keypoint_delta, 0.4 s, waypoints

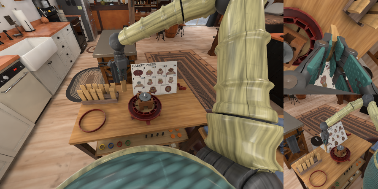R -132 424 572, -1 100 0, -44 -1 90, 8. Base. Camera 706, 0 72 69, 100 0 0

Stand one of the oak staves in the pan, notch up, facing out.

R590541497502500509501500490 B500500500
